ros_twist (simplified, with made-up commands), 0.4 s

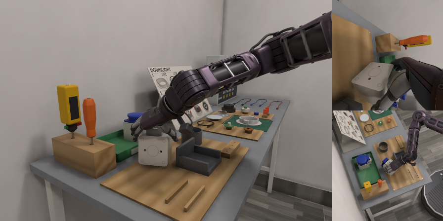R 455 -382 73, 8 -55 -83, 99 17 -1, 81, tips 12 -18 100, 18 96 101, 3 97 101, -10 97 98, -24 94 81. Base. Camera 268 138 283, 28 -93 -23, -96 -29 0

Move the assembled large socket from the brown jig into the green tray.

twist: {linear: {x: 0.004, y: -0.022, z: 0.012}, angular: {x: 0.64, y: 0.07, z: -0.14}}
gripper: {position: 0.081}
thumb: {thumb_x: 0.000, thumb_y: 0.000, thumb_z: 0.000}
index: {index_x: 0.000, index_y: 0.000, index_z: 0.000}
middle: {middle_x: 0.000, middle_y: 0.000, middle_z: 0.000}
ring: {ring_x: 0.000, ring_y: 0.000, ring_z: 0.000}
little: {little_x: 0.000, little_y: 0.000, little_z: 0.000}
cmd_vel: {linear: {x: 0.000, y: 0.000}, angular: {z: 0.000}}
